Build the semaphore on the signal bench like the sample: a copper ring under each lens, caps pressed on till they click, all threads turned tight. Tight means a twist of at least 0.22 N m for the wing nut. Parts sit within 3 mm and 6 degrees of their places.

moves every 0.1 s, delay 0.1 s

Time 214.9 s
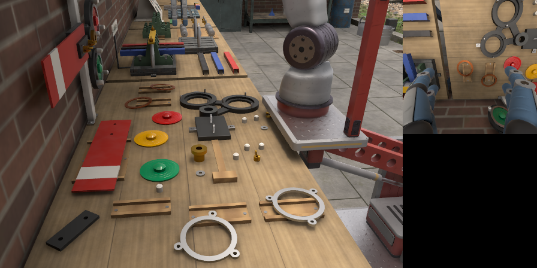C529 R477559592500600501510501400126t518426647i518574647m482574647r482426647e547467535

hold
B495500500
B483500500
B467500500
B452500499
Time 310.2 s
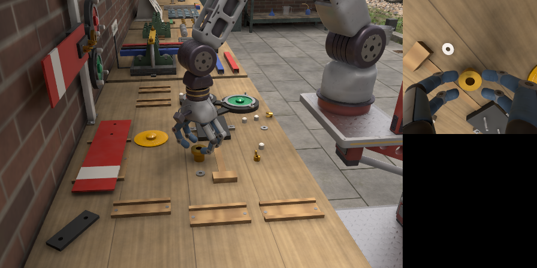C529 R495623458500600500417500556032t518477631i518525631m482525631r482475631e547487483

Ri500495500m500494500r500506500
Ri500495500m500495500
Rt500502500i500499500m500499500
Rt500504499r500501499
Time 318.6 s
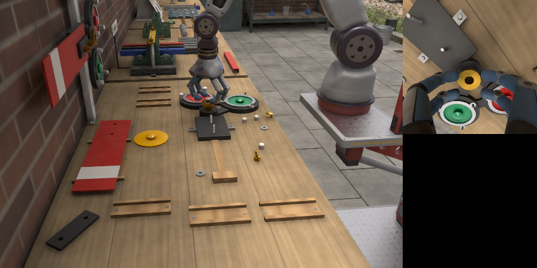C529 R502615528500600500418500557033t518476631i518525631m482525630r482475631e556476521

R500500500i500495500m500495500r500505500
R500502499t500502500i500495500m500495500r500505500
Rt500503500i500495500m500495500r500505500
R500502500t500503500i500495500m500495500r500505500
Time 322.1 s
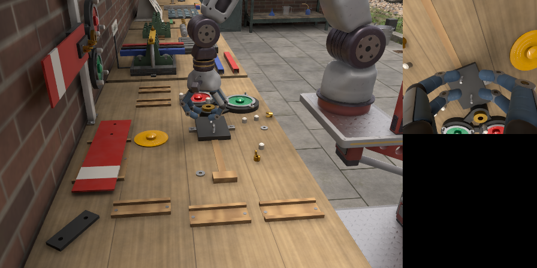C529 R498612479500600500402500519030t518477631i518523631m482523631r482477630e556477498

R496501446500487500500
R496504446499488500500
R495507448499488500500
R496512452499488500500
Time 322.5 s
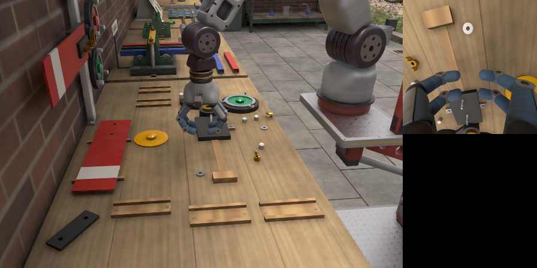C529 R496614458500600501400500502030t518477631i518523631m482523631r482477630e553481487

R497519457499489500500
R497524466499492500500
R498523478500495500500
R499517490
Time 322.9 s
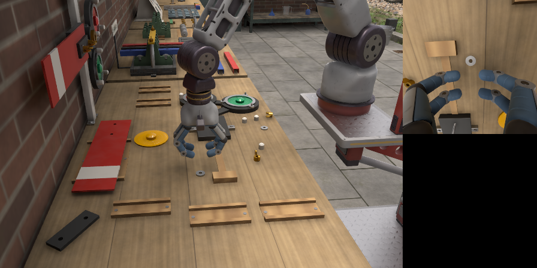C529 R495622446500600501400500492030t518477631i518523631m482523631r482477630e548488477

R500509497
hold
R500500500
hold
R500503500
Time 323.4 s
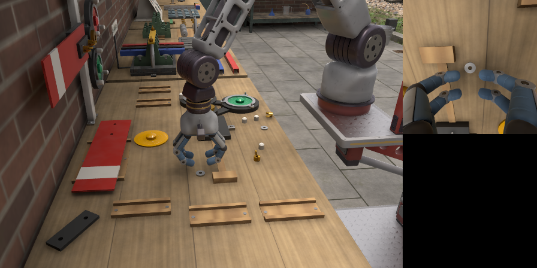C529 R495624445500600500400500491030t518477631i518523631m482523631r482477630e547490476

R500511500499499500500
R499518500
R499518500
R500513499t500505500i500497500m500497500r500503500
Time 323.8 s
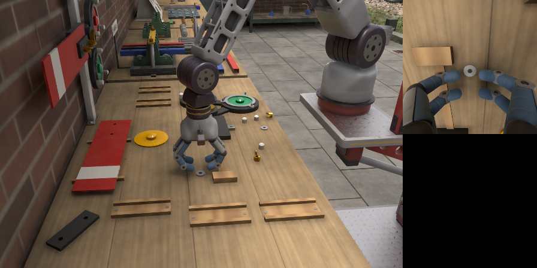C529 R495630445500600500400500490030t518477631i518523631m482523631r482477630e545493475

R500507500t500507500i500493500m500494500r500506500
R500503500i500494500m500494500r500509500
Ri500494500m500495500r500505500
Rt500497500i500499500m500495500r500505500
